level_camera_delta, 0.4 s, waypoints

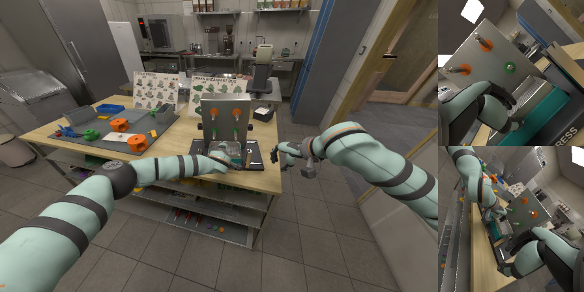R 194 348 333, -3 99 13, -47 -13 87, 24, tips 13 21 105, 18 57 105, 4 58 105. L 22 469 516, 5 89 46, -6 46 -89, 25, tips 13 -20 104, 18 -58 105, 4 -58 106. Base. Camera 548, 0 63 78, 100 1 0

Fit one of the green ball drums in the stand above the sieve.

R500500500500500500501t501500500i501501500 L486428402497504501499t500500500i500500500m500501500 B500500500
